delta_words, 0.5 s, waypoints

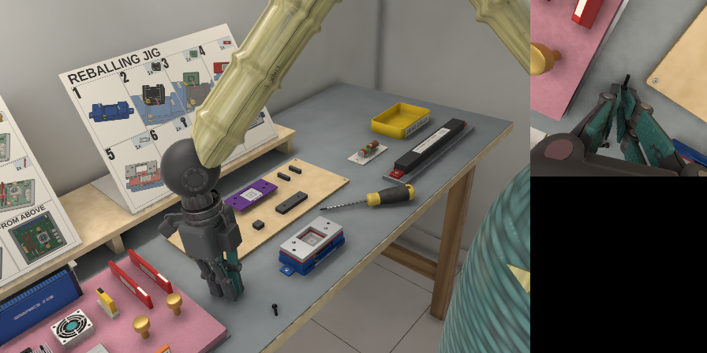R -117 550 542, 9 99 -5, 49 0 87, 7. Camera 570, -5 53 85, 100 9 0

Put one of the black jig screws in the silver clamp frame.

R right 1 up 16 away 2 tipnear 2 ccw 6 tipright 2 close 7
